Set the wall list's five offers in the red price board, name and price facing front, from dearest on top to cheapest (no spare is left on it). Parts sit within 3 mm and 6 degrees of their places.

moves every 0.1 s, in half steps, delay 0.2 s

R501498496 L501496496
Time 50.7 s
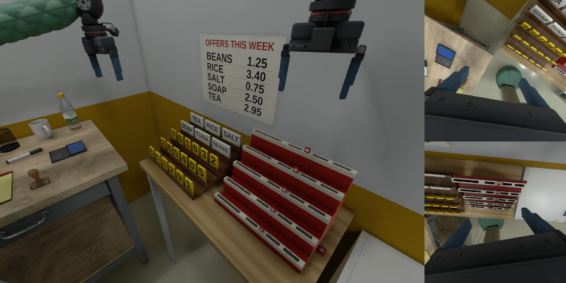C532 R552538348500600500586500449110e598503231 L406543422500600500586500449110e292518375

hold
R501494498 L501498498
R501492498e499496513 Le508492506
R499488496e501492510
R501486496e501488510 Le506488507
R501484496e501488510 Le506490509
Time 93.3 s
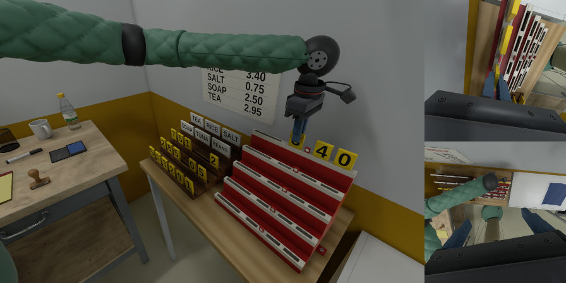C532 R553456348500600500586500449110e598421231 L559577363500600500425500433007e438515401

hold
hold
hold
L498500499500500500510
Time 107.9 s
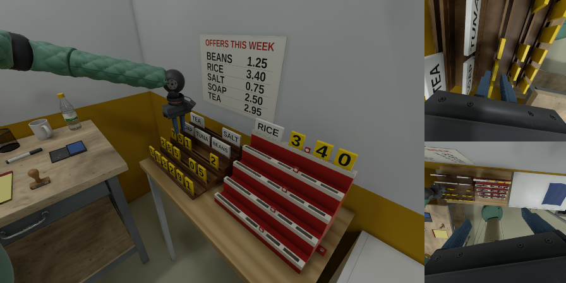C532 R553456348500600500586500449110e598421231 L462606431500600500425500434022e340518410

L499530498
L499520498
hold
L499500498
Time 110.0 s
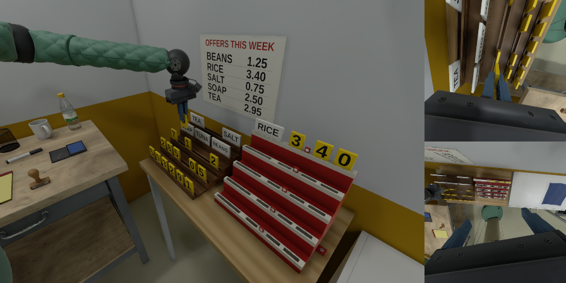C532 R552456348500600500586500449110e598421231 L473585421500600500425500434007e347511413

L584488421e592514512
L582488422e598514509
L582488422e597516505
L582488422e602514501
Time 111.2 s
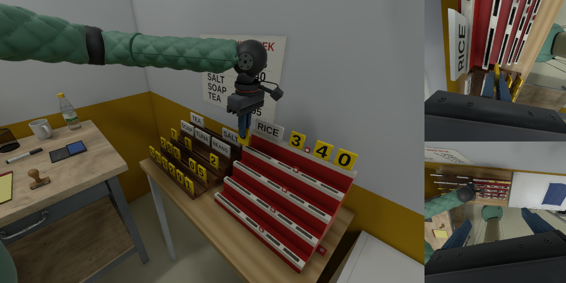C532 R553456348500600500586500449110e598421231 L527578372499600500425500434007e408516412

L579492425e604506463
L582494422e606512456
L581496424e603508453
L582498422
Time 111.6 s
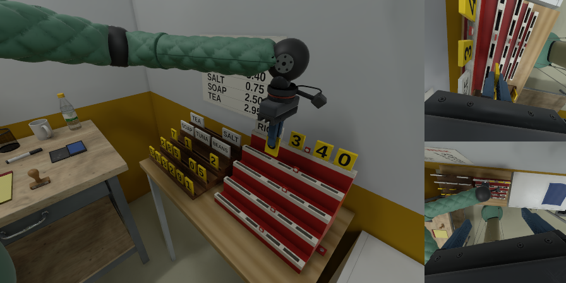C532 R553456347500600500586500449110e598421231 L545577355499600500425499434007e429516404

L579502425
L576506428
L566514437
L551520451
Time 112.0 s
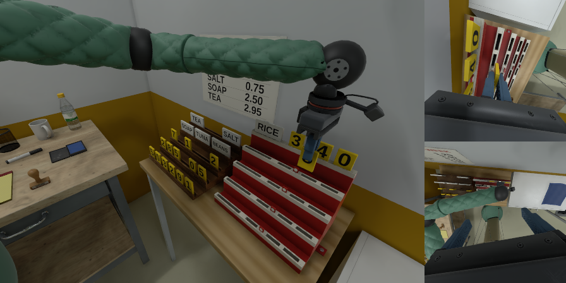C532 R553456347500600500586500449110e598421231 L563579339499600500425499434007e449518393

L529520469
L511516487
L499508498
L498502499
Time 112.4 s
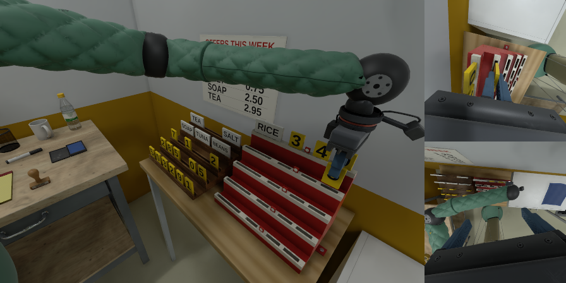C532 R553456347500600500586500449110e597421232 L571583332500600500425500434007e457521387

hold
hold
hold
hold
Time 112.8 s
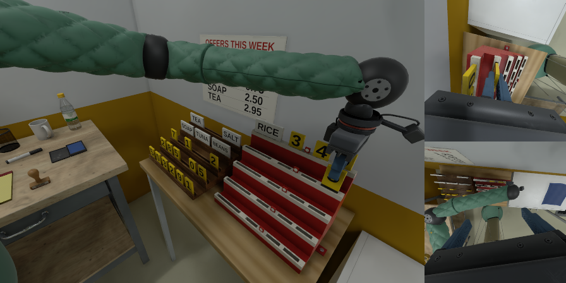C532 R553456348500600500586500449110e598421232 L571584332500600500425500434007e457522387

hold
L494496500e505498496
hold
hold
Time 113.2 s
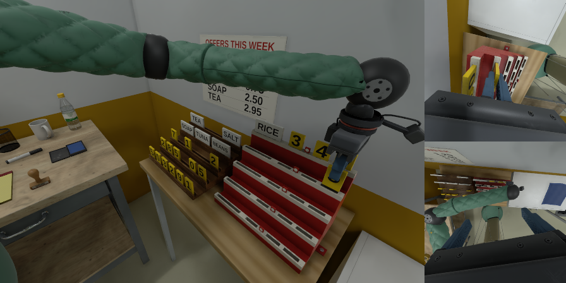C532 R553456347500600500586500449110e598421232 L571584332500600500425500434007e457521387

L496498499
hold
hold
L498500501
L498502501
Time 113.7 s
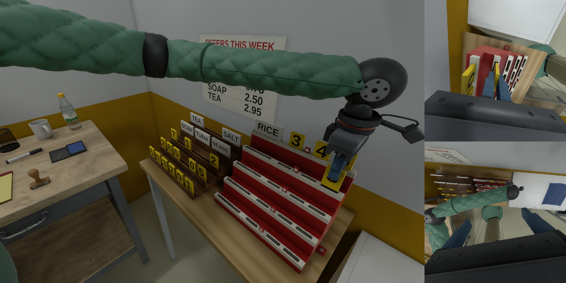C532 R553456348500600500586500449110e598421232 L571584332500600500425500434007e457521387

L498508499
L496512499
L496514499
L496514499
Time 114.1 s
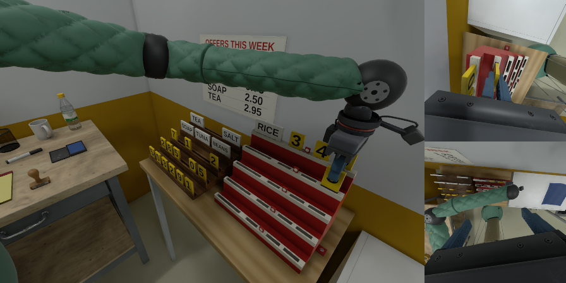C532 R553456348500600500586500449110e598421232 L571586332500600500425500434007e457522387

L498510499
hold
L498498499
hold
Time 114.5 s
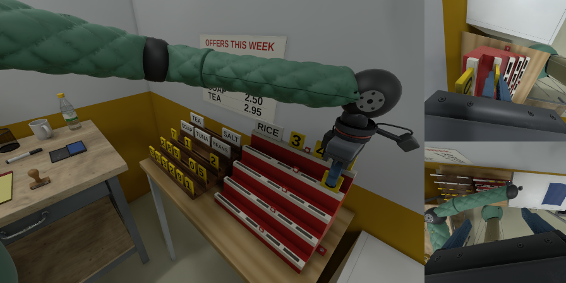C532 R553456348500600500586500449110e598421232 L571589332500600500425500434007e457523386

hold
L496498499500500500510
L496498499500500500506
hold
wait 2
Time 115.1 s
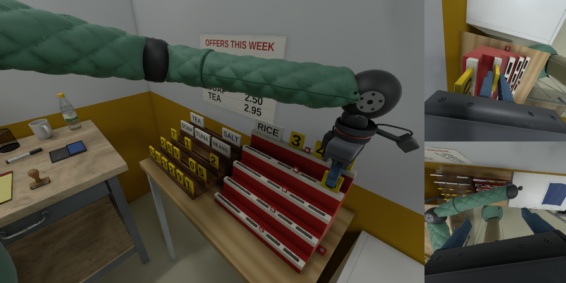C532 R553456348500600500586500449110e598421232 L571589332500600500425500434017e457524386

hold
hold
hold
L498482499500500500509
L498466499
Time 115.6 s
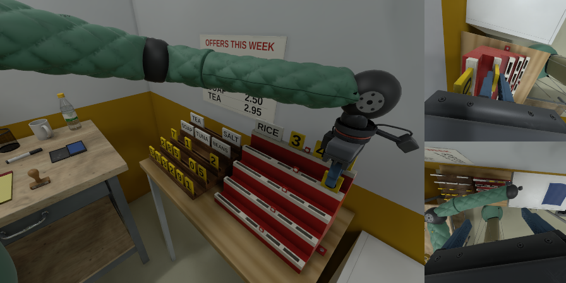C532 R553456348500600500586500449110e598421232 L571589332500600500425500434013e457524386

L498452499
L492446500
L475454509
L455468518e469488525
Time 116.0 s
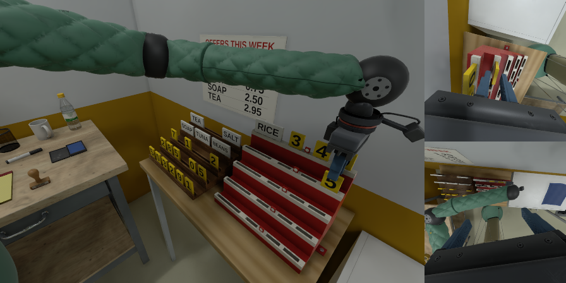C532 R553456348500600500586500449110e598421232 L571581332500600500425500434022e457520387

L427490530e446496538
L407506540e425508545
L400520544e415516546
L399524542500500500500
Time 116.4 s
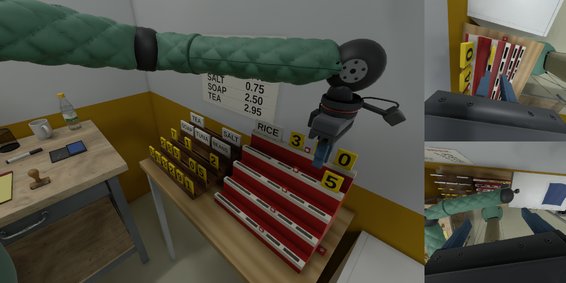C532 R553456348500600500586500449110e598420232 L557578338500600500425500434022e444518396

L401528541
L401530541
L403530541
L401532541e408512527
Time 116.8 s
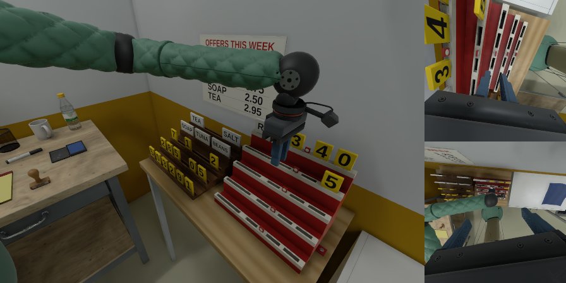C532 R553456348500600500586500449110e598421231 L536584348500600500425500434022e424521405

L399532542
L400530544
L403532541
L401532541
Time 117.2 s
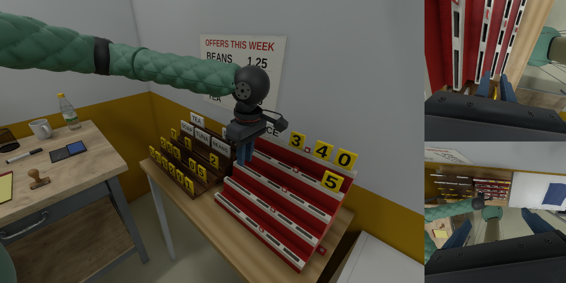C532 R553456348500600500586500449110e598421231 L516591357500600500425500434022e402523411

L401534541e403504508
L402534543e400498506
L401536541
L403538541
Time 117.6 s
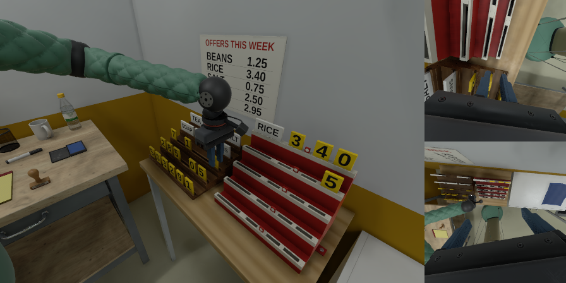C532 R553456348500600500586500449110e598421231 L495599366500600500425500434022e380524413

L407538540
L409542539
L424540531
L440536525
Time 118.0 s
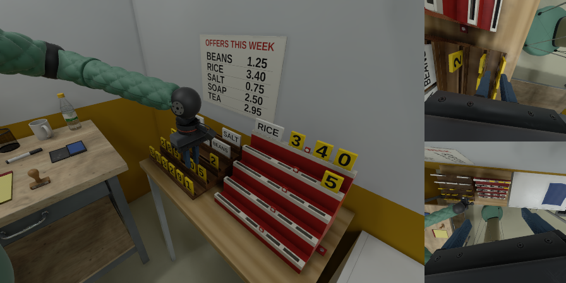C532 R553456348500600500586500449110e598421231 L476608375500600500425500434022e358525412

L464528514
L483520507e495504497
L494510502e506500500
hold
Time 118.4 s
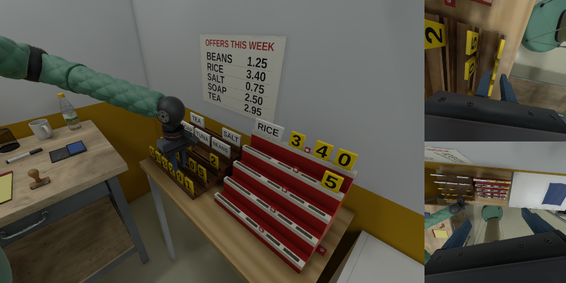C532 R553456348500600500586500449110e598421231 L467615379500600500425500434022e349526410

L499498498
hold
hold
hold
hold
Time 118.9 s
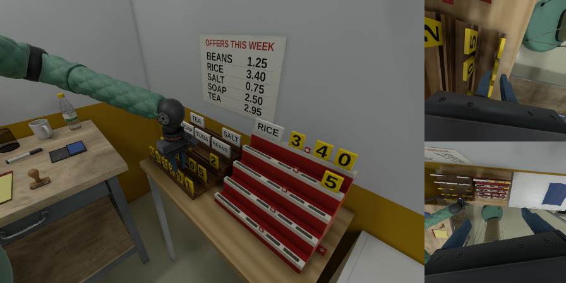C532 R553456348500600500586500449110e598421231 L467615379500600500425500434022e349526410

hold
L499498498
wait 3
L498510499
L498522499
L498532499
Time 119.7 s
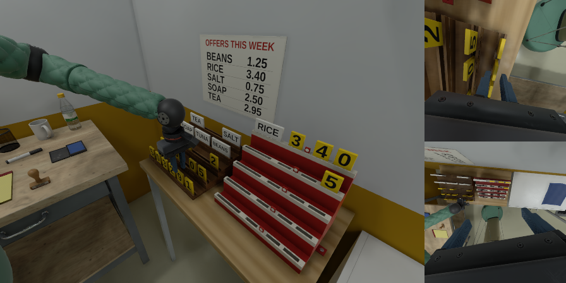C532 R553456348500600500586500449110e598421231 L467616379500600500425500434022e349527410

L498534499
L499530498
L499520498
L498510499
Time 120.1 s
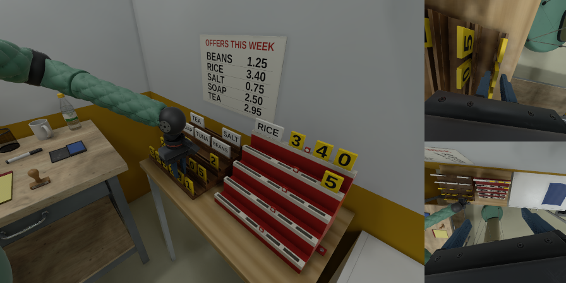C532 R553456348500600500586500449110e598421231 L467623379500600500425500434022e350530409

hold
hold
L498498499500500500478
hold
hold
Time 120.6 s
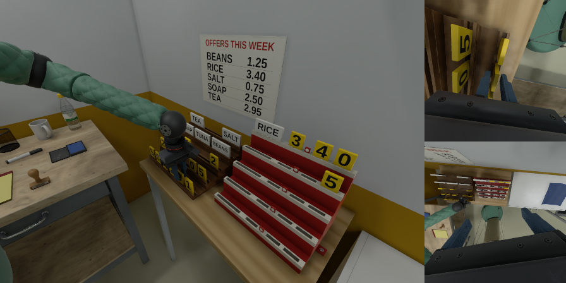C532 R553456348500600500586500449110e598421231 L467625379500600500425500434022e350531409

hold
hold
hold
hold
hold
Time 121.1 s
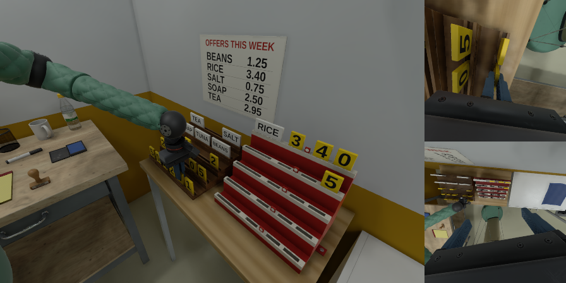C532 R553456348500600500586500449110e598421231 L467625379500600500425500434007e350531409

L499484498
L499466498
L501438498
L507416496e508462514
L518402491e521458517
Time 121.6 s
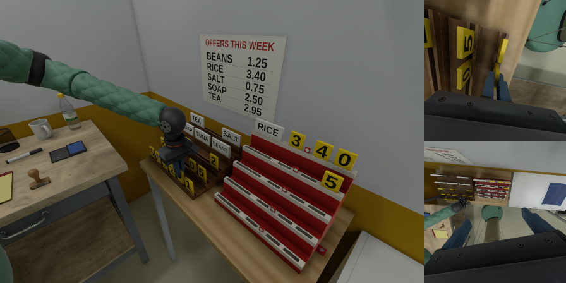C532 R553456348500600500586500449110e598421231 L467618379500600500425500434007e350528409

L531402485e536462517
L550412478
L567430471
L582448467
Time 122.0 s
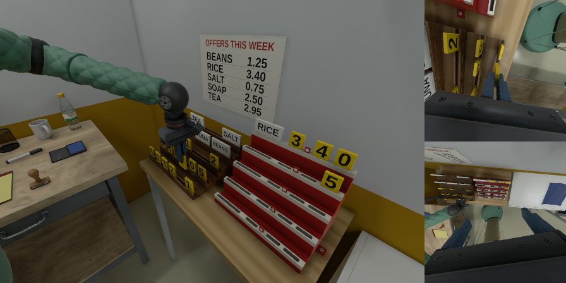C532 R553456348500600500586500449110e598421231 L474599376500600500425500434007e356520413

L589462463
L595470460e613500504
L595472460
L595470462
